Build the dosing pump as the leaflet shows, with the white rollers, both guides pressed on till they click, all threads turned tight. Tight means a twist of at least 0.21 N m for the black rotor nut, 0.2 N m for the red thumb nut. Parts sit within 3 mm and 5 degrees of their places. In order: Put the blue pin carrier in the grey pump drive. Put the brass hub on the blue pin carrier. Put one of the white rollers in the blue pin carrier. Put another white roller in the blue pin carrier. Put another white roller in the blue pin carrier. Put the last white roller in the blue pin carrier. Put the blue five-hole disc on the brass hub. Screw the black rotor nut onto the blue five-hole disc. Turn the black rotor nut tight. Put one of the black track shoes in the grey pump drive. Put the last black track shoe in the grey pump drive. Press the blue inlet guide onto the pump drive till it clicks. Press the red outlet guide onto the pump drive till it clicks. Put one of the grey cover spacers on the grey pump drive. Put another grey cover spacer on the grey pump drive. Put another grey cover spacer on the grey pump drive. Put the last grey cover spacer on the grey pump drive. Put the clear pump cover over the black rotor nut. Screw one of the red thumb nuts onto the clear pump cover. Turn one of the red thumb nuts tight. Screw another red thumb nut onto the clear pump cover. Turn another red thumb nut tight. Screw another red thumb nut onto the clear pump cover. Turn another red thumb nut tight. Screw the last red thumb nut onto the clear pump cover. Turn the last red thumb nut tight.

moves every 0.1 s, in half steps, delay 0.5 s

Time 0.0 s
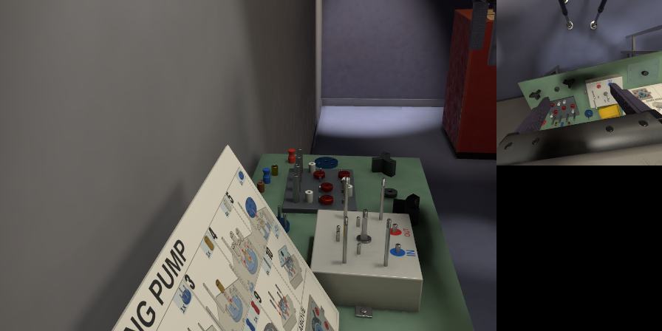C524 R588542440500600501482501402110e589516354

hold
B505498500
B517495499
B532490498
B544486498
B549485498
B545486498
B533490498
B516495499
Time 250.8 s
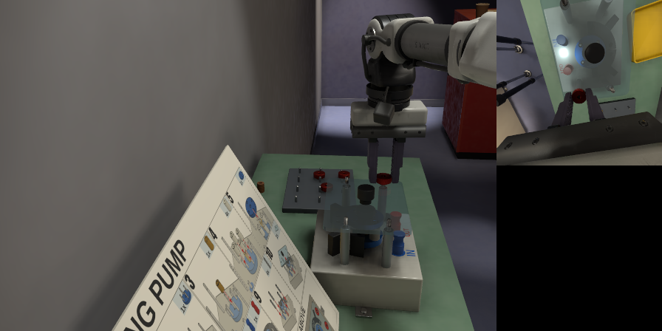C524 R551592436500600500401500514024e573528348

R496500499500614500500e484548502
R496500499500614500500
R496500501500614500500e496508501
R496498501500614500500
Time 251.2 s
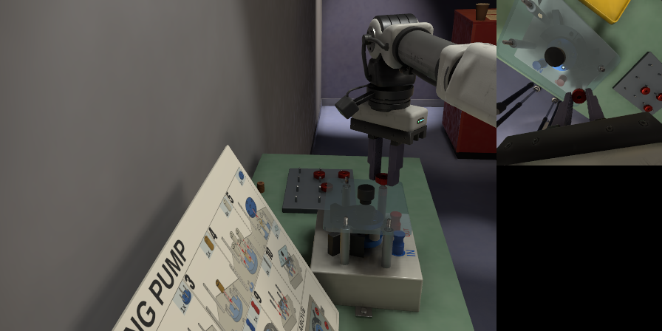C524 R551592436500600500442500581024e569538347

R496498501500614500500e502492499
R496498501500614500500e500498500
R496498501500614500500e501496498
R496498501502614499500e502498499
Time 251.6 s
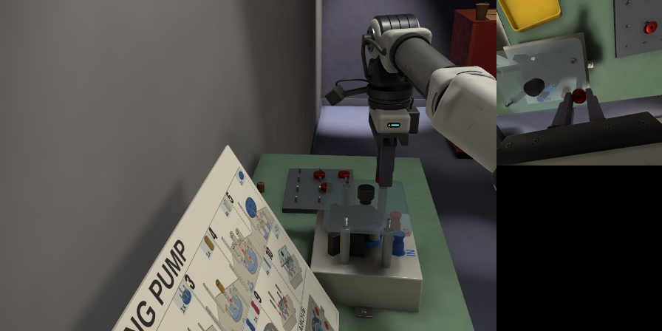C524 R551592436501600500522500598024e566548347

R496498501502614499500e500504500
R496498501500614500500e500498500
R496498501500614500500
R499498502500614500500e502492499
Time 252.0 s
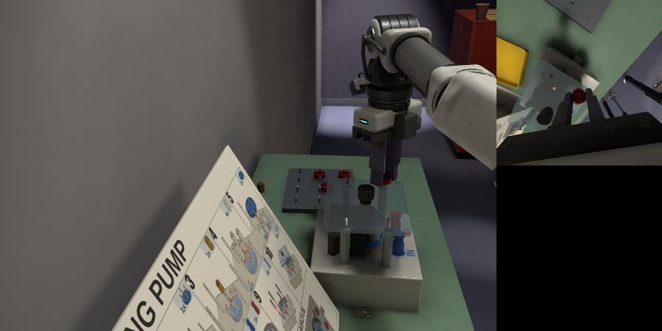C524 R551592436500600499587500550024e566547347

R498498501500614500500e502494499
R498498501500614500500e502494499
R498498501499614498500e499498502
R498498501499614498500e497504503
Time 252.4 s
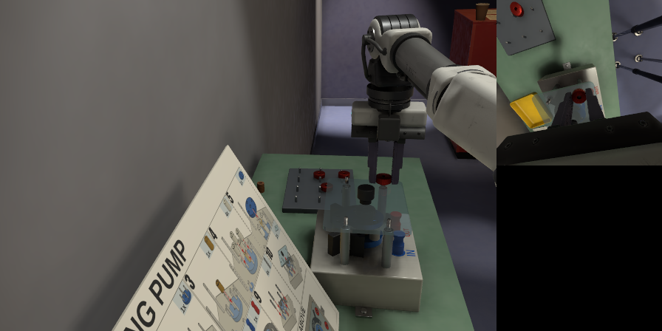C524 R551592436500600500595500469024e566547347

R498498501500614500500e501494502
R498498501500612500500
R498498501500612500500e499500502
R498498501500614500500e501494502
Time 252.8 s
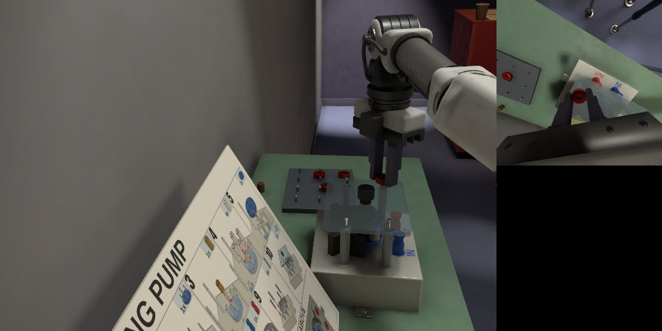C524 R551592436500600500540500408024e566547347

R498498501500614500500
R498498501500604500510
R498498499500566500508
hold
